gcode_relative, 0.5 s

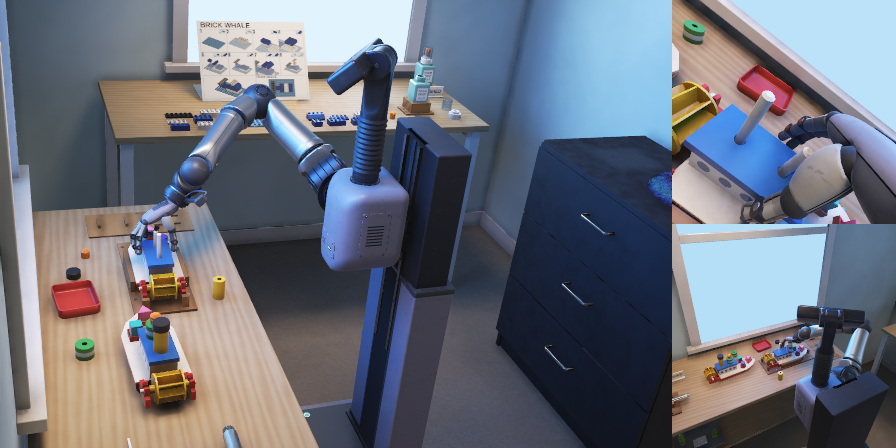R 505 -116 83, 1 28 -96, 100 -1 1, 68, tips 12 -1 104, 20 80 106, 6 80 105, -8 34 55. Base. Camera 757 1561 1063, -34 -82 -46, -94 33 11

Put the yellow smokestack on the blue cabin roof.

G91 G1 X-24.1 Y15.8 Z81.8 A0.9 B0.2 C-11.3 S52.6
M100 (thumb) 0.1 11.7 0.0
M100 (index) 0.0 -11.2 0.0
M100 (middle) 0.0 -11.8 0.0
